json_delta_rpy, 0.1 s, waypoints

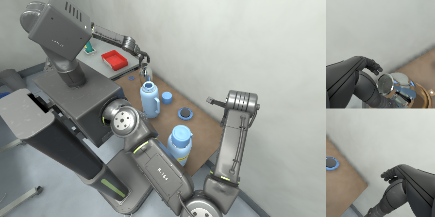R 358 -442 400, 0 0 -100, 100 0 0, 81, tips 13 -10 103, 18 89 104, 3 90 105, -11 90 102, -24 88 86. L 554 199 266, 0 0 -100, -100 0 0, 66, tips 13 0 104, 20 -78 105, 5 -79 105, -8 -34 55, -18 -33 50. Base. Camera -64 -447 872, 49 38 -78, 61 -79 0

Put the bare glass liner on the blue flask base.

{"right": {"position": {"x": -0.1, "y": -0.4, "z": -0.1}, "rotation": {"roll": 0.0, "pitch": -0.1, "yaw": 0.0}}, "left": {"position": {"x": -0.7, "y": -0.1, "z": -10.0}, "rotation": {"roll": 0.0, "pitch": -0.1, "yaw": 0.0}, "thumb": {"thumb_x": 0.1, "thumb_y": 0.7, "thumb_z": 0.8}, "index": {"index_x": -0.1, "index_y": -0.4, "index_z": 0.7}, "middle": {"middle_x": 0.0, "middle_y": -0.2, "middle_z": 0.0}, "ring": {"ring_x": 0.0, "ring_y": 0.0, "ring_z": 0.8}, "little": {"little_x": 0.2, "little_y": 0.0, "little_z": 0.6}}, "base": {"forward": 0.1, "left": -0.5, "turn_left": 0.0}}
